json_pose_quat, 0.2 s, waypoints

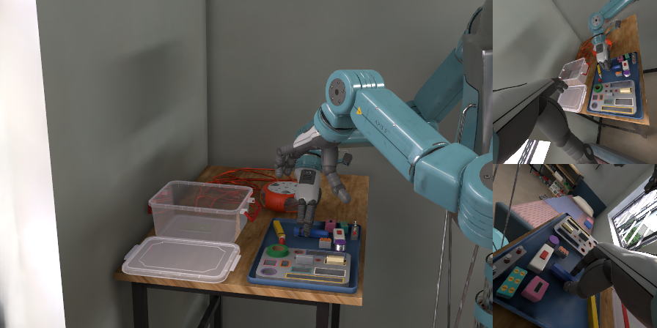R 438 -85 23, 1 2 -100, 7 100 2, 5, tips 15 33 124, 15 62 125, 7 43 67. L 405 216 225, 0 0 -100, -71 71 0, 96, tips 15 36 106, 21 -129 107, 4 -130 108. Base. Camera 320 1250 598, 18 -94 -30, -98 -20 1
{"right": {"position": [0.438, -0.085, 0.023], "rotation": [0.003, 0.037, 0.999, 0.009], "gripper": 0.005, "thumb": [0.015, 0.033, 0.124], "index": [0.015, 0.062, 0.125], "middle": [0.007, 0.043, 0.067]}, "left": {"position": [0.405, 0.216, 0.225], "rotation": [0.001, -0.383, 0.924, -0.001], "gripper": 0.096, "thumb": [0.015, 0.036, 0.106], "index": [0.021, -0.129, 0.107], "middle": [0.004, -0.130, 0.108]}, "base": [0.000, 0.000, 0.000]}

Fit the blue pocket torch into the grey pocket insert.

{"right": {"position": [0.438, -0.085, 0.034], "gripper": 0.000, "thumb": [0.016, 0.048, 0.120], "index": [0.017, 0.047, 0.120], "middle": [0.007, 0.043, 0.066]}, "left": {"thumb": [0.015, 0.037, 0.107], "middle": [0.004, -0.131, 0.108]}}
